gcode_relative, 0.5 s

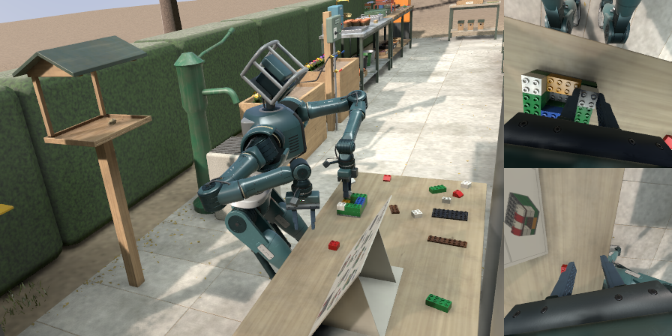R 235 -425 136, 1 0 -100, -99 -14 -1, 46. L 329 12 53, 0 0 -100, 16 99 0, 31. Base. Camera 538 -1749 917, -31 87 -38, 95 29 -10

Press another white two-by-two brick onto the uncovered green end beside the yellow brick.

T2 G91 G1 X1.0 Y-0.4 Z-4.1 A0.0 B0.0 C0.0 S0.0
